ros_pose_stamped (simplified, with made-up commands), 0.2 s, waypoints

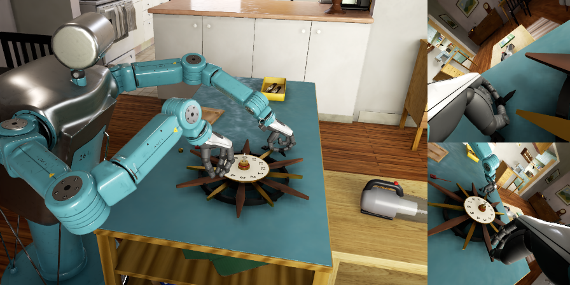R 617 -101 143, 0 0 -100, 71 70 0, 7, tips 15 36 124, 24 58 125, 6 57 125. L 778 316 -5, 0 1 -100, -91 -42 0, 6, tips 18 -31 106, 18 -62 107, 6 -44 69. Base. Camera 772 -893 655, -18 87 -47, 98 21 1
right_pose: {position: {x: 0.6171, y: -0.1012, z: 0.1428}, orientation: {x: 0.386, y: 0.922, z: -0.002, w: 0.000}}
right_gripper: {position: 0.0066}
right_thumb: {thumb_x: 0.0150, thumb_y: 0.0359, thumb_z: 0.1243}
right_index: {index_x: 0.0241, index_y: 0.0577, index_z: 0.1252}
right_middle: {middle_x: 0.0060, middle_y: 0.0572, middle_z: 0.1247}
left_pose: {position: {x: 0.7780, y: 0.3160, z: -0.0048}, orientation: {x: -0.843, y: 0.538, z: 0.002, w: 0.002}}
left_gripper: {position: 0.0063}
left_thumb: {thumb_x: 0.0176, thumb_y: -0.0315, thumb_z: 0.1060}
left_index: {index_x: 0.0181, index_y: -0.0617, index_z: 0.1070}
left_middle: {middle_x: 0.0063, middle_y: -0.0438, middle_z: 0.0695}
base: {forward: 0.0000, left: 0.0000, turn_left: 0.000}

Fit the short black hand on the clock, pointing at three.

right_pose: {position: {x: 0.6173, y: -0.1011, z: 0.1426}, orientation: {x: 0.386, y: 0.922, z: -0.002, w: 0.000}}
right_gripper: {position: 0.0063}
right_thumb: {thumb_x: 0.0153, thumb_y: 0.0353, thumb_z: 0.1241}
right_index: {index_x: 0.0237, index_y: 0.0576, index_z: 0.1254}
right_middle: {middle_x: 0.0059, middle_y: 0.0577, middle_z: 0.1248}
left_pose: {position: {x: 0.7773, y: 0.3161, z: -0.0070}, orientation: {x: -0.843, y: 0.538, z: 0.004, w: 0.001}}
left_gripper: {position: 0.0000}
left_thumb: {thumb_x: 0.0176, thumb_y: -0.0355, thumb_z: 0.1041}
left_index: {index_x: 0.0190, index_y: -0.0564, index_z: 0.1049}
left_middle: {middle_x: 0.0063, middle_y: -0.0437, middle_z: 0.0671}
base: {forward: -0.0001, left: 0.0003, turn_left: 0.000}
